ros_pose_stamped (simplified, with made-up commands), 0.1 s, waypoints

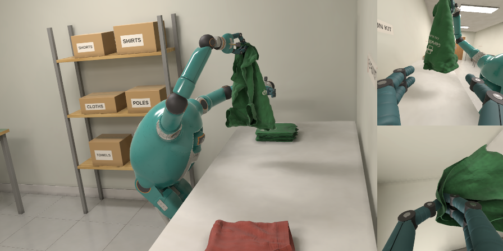R 466 -107 631, 51 85 -16, -11 -12 -99, 0, tips 0 -4 142, 12 7 145, -12 7 145. L 475 250 307, -1 -100 3, -100 1 1, 99, tips 0 59 146, 12 -57 147, -12 -58 147. Base. Camera 869 -2011 809, -34 90 -27, 94 33 -11
right_pose: {position: {x: 0.4663, y: -0.1073, z: 0.6306}, orientation: {x: -0.730, y: 0.214, z: -0.163, w: 0.628}}
right_gripper: {position: 0.0000}
right_thumb: {thumb_x: 0.0000, thumb_y: -0.0037, thumb_z: 0.1418}
right_index: {index_x: 0.0115, index_y: 0.0071, index_z: 0.1450}
right_middle: {middle_x: -0.0115, middle_y: 0.0069, middle_z: 0.1453}
left_pose: {position: {x: 0.4746, y: 0.2497, z: 0.3070}, orientation: {x: 0.493, y: -0.493, z: 0.503, w: 0.510}}
left_gripper: {position: 0.0994}
left_thumb: {thumb_x: 0.0000, thumb_y: 0.0589, thumb_z: 0.1456}
left_index: {index_x: 0.0115, index_y: -0.0575, index_z: 0.1468}
left_middle: {middle_x: -0.0115, middle_y: -0.0577, middle_z: 0.1467}
base: {forward: 0.0000, left: 0.0000, turn_left: 0.000}

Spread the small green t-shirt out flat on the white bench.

right_pose: {position: {x: 0.4643, y: -0.1110, z: 0.6184}, orientation: {x: -0.724, y: 0.264, z: -0.179, w: 0.611}}
right_thumb: {thumb_x: 0.0000, thumb_y: 0.0137, thumb_z: 0.1317}
right_index: {index_x: 0.0115, index_y: -0.0105, index_z: 0.1361}
right_middle: {middle_x: -0.0115, middle_y: -0.0099, middle_z: 0.1368}
left_pose: {position: {x: 0.4746, y: 0.2493, z: 0.3068}, orientation: {x: 0.493, y: -0.493, z: 0.503, w: 0.510}}
left_gripper: {position: 0.0995}
left_thumb: {thumb_x: 0.0000, thumb_y: 0.0592, thumb_z: 0.1453}
left_index: {index_x: 0.0115, index_y: -0.0581, index_z: 0.1465}
left_middle: {middle_x: -0.0115, middle_y: -0.0578, middle_z: 0.1464}
base: {forward: 0.0000, left: -0.0009, turn_left: 0.000}
